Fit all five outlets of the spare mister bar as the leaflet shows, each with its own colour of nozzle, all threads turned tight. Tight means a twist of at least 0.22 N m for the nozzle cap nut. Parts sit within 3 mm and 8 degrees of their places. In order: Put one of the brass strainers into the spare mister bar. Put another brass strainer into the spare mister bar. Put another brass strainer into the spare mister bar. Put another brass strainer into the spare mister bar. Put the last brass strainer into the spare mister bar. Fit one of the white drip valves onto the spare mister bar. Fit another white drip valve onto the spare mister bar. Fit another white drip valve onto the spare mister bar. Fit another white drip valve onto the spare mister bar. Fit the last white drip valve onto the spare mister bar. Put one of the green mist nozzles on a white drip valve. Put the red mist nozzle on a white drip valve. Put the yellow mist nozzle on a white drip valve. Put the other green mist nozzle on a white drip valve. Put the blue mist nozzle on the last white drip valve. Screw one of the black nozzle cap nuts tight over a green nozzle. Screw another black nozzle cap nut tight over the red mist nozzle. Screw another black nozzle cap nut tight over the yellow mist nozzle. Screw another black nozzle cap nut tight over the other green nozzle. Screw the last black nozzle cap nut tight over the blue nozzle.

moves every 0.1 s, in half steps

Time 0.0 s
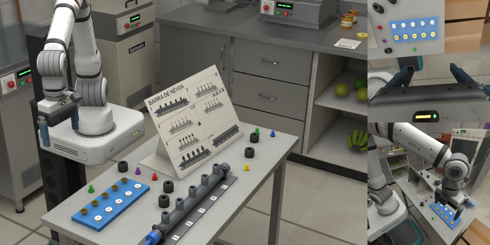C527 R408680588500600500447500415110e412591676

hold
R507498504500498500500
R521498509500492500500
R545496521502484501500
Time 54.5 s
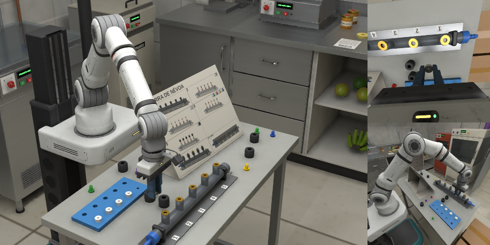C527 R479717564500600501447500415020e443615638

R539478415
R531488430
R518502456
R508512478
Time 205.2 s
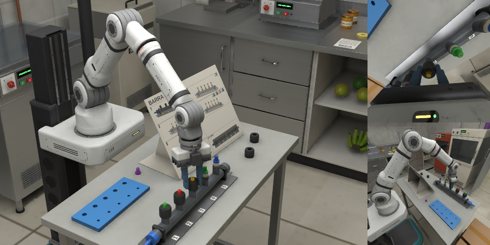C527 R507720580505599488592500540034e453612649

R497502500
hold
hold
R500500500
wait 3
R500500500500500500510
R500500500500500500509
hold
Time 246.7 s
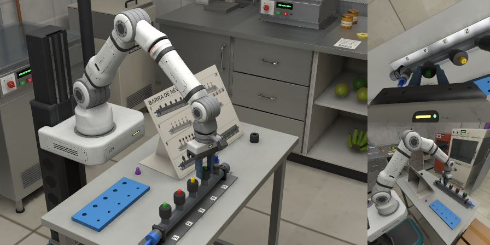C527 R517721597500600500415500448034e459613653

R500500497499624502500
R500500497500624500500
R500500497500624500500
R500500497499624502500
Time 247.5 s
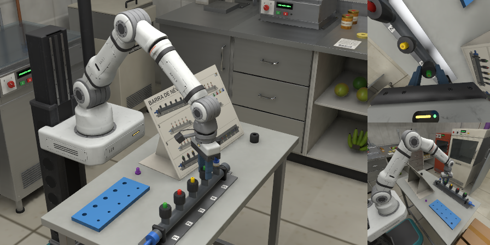C527 R517721597501600500467500594034e459613653

R497500497500622503500
R497500497500606500500
R496500499500584500500
R496500499500550500500
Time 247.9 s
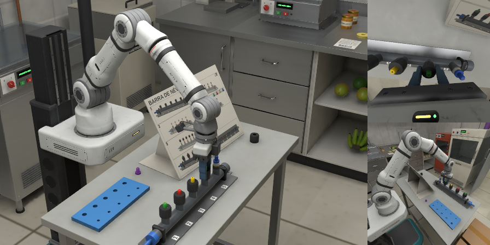C527 R517721597501600500541500591034e459613653

R496500499502520501500
hold
hold
R498500499500500500500
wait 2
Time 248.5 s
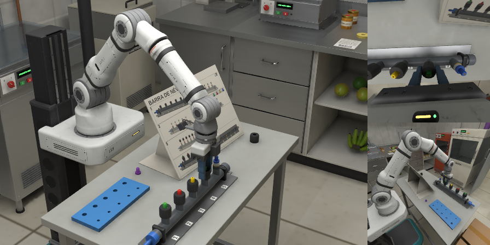C527 R517721597501600500550500587034e459613653

hold
R500500500500500500500
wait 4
R500500500500500500510
R500500500500500500509
hold
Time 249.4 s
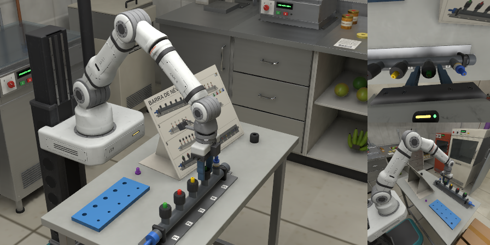C527 R517721597500600500550500587044e459613653

hold
R498498499500476500500
R497498500500430500500
R497500500500392500500
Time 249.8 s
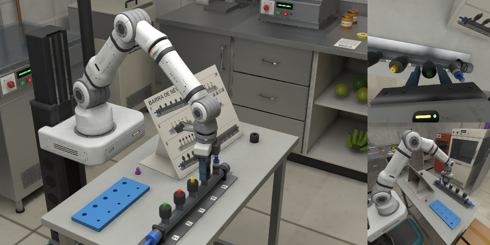C527 R517721597500600500519500598043e459613653

R499500502500378500500
R500500500500376500500
R500500500500376500500
R500500500500376500500
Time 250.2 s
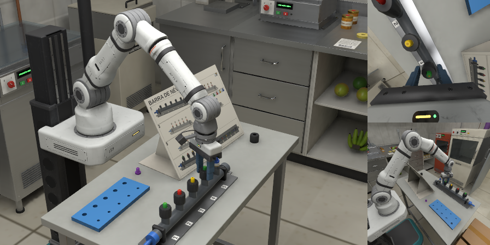C527 R517721597500600500436500577043e459613653

R500500500500378500500
R500500500500378500500
R500498500502376501500
R499498502502376501500
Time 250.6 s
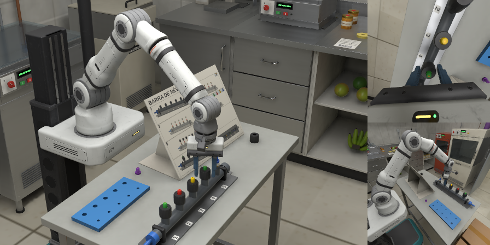C527 R517721597500600500400500498043e459613653

R499500502501376498500
R499500502501376498500
R500500500500376500500
R500500500500376500500
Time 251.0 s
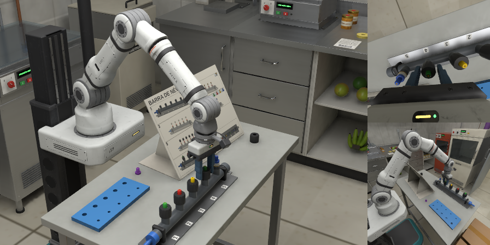C527 R517721597500600500439500421043e459613653

R500500500500376500500
R498498499500378500500
R500498500500378500500
R500500500500376500500
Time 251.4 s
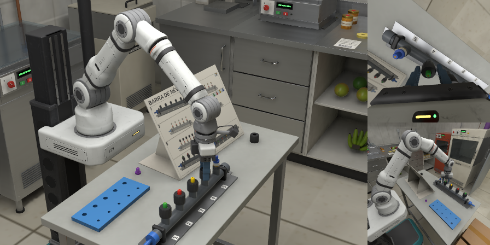C527 R517721597500600500522500403043e459613653

R500500500500376500500
R499500502500386500500
R499500502501406498500
R500500500501436498485
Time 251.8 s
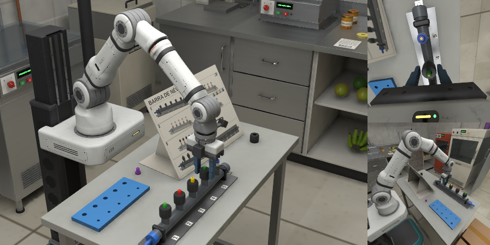C527 R517721597500600500580500439043e459613653

R498500499500468500500
hold
R500498500
hold
hold
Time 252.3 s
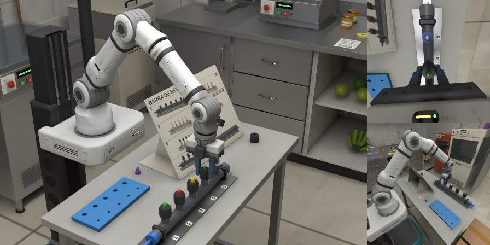C527 R517721597500600500587500451035e459613652

R499498502500524500500
R499498502500570500490
R499498502500606500500
R499498502500622500500
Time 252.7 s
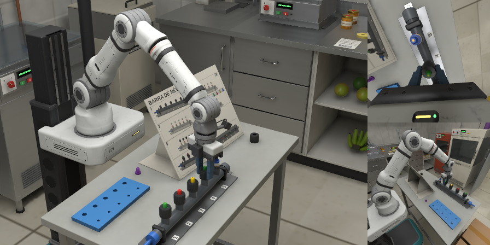C527 R516721597500600500559500419034e459613653

R500498500500624500500
R500498500500624500500
R500498500499624502500
R500498500499624502500
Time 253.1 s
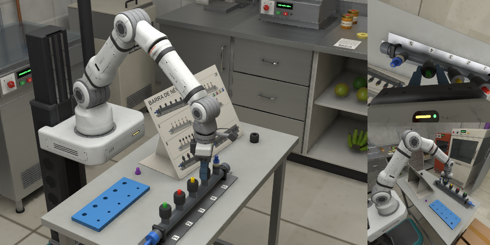C527 R516721597500600500474500403034e459613653

R501498498500624500500
R501498498500624500500
R501498498500624500500
R500498497500624500500
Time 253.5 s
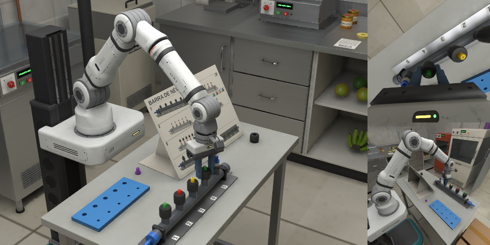C527 R517721597500600500409500460034e459613653

R500498497500624500500
R500498497499624502500
R500498497499624502500
R498498496499622502500
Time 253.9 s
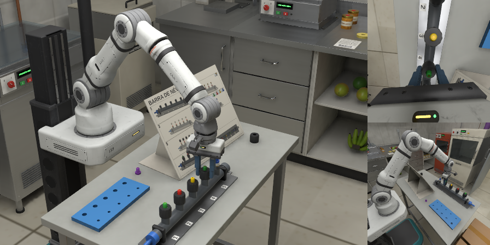C527 R517721597501600500411500546034e459613653

R498498496499622502500
R497498497499624502500
R497498497500624500500
R497498497502624501500
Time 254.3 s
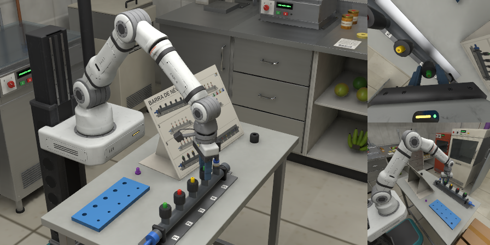C527 R517721597501600500479500598034e459613653

R497498497502614501500
R496498499500594503500
R496498499500566503500
R496498499500532500500
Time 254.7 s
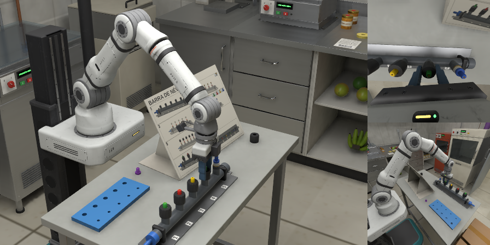C527 R517721597500600500546500589034e459613652

hold
hold
R500498500500500500500
hold
hold
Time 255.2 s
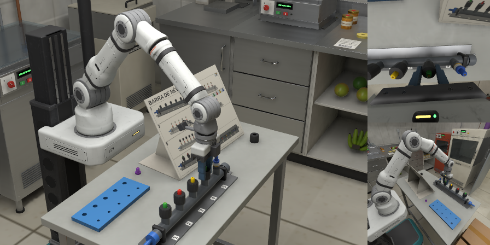C527 R517721597501600500549500587034e459613652

hold
R498498499500500500510
R498498499500500500509
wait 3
R499500502
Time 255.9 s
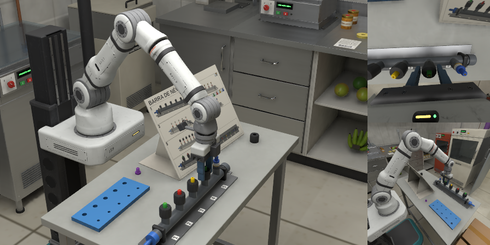C527 R517721597501600500549500587043e459613652

R500500503500498500500
R499500502500464500500
R498500499502416501500
R498500499502386501500
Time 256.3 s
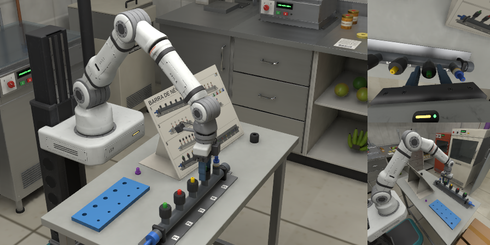C527 R517721597500600500524500597043e459613652

R500500500500378500500
R499498502500376500500
R499498502500376500500
R500500500501376498500
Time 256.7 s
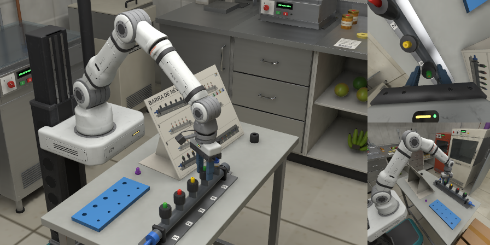C527 R517721597500600500440500580043e459613652

R500500500501376498500
R500500500500376500500
R500500500500376500500
R500500500500376500500
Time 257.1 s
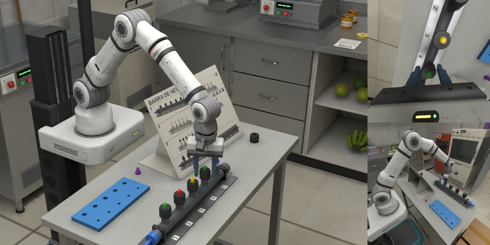C527 R517721597500600500400500503043e459613652

R499500502500378500500
R499498502500378500500
R500498500500376500500
R500500500501376498500
